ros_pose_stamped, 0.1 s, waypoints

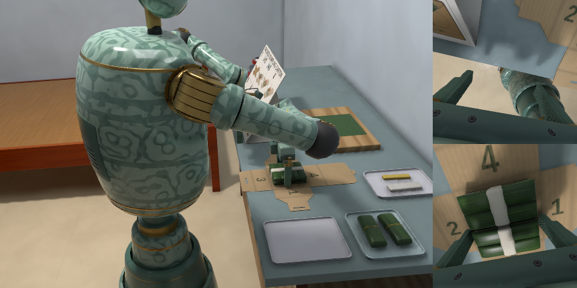R 418 -81 823, 0 0 -100, -42 -91 0, 110. L 385 146 884, -1 -2 -100, -42 -91 2, 105. Base. Camera -337 -1071 1575, 41 79 -46, 87 -49 -6
right_pose: {position: {x: 0.4178, y: -0.0814, z: 0.8228}, orientation: {x: 0.976, y: -0.217, z: -0.002, w: 0.002}}
right_gripper: {position: 0.1098}
left_pose: {position: {x: 0.3848, y: 0.1464, z: 0.8836}, orientation: {x: 0.977, y: -0.214, z: -0.001, w: 0.011}}
left_gripper: {position: 0.1048}
base: {forward: 0.0000, left: 0.0000, turn_left: 0.000}

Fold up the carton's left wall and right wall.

right_pose: {position: {x: 0.4182, y: -0.0824, z: 0.8473}, orientation: {x: 0.976, y: -0.217, z: -0.002, w: 0.000}}
left_pose: {position: {x: 0.4025, y: 0.1125, z: 0.8762}, orientation: {x: 0.977, y: -0.214, z: -0.001, w: 0.011}}
left_gripper: {position: 0.1040}
base: {forward: 0.0002, left: -0.0001, turn_left: 0.000}
